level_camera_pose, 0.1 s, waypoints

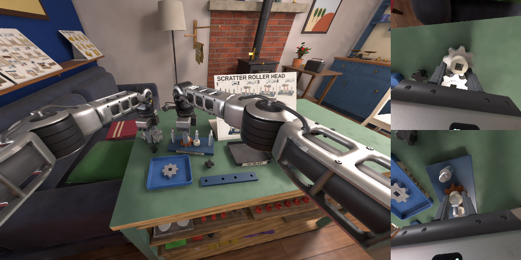R -39 368 440, 0 100 0, 13 0 99, 28. L -207 397 483, 0 100 0, 13 0 99, 44. Base. Head -1 36. Camera 416, 0 59 80, 100 0 0
R490592360500600500513500599028 L448599371500600500513500599044 B500500500 E500500

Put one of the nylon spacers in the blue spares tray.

R490584360500600500513500599016 L448598371500600500513500599032 E501500
